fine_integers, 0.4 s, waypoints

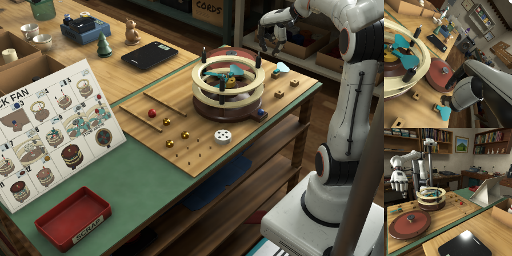R 545 -322 150, 10 -11 -99, 99 1 10, 10, tips 21 44 177, 22 89 178, 9 62 104, -14 57 94, -30 55 85. Base. Camera -240 860 883, 56 -54 -62, -71 -70 -3
54473,-32190,15039,21096,21145,-107,995,2093,4416,17674,2186,8865,17814,866,6218,10444,-1382,5741,9374,-3044,5519,8466,0,0,0

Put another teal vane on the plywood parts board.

55819,-21807,21124,20450,22626,466,954,2030,4441,17696,2164,8843,17805,831,6145,10545,-1386,5748,9388,-3015,5523,8485,5,0,2
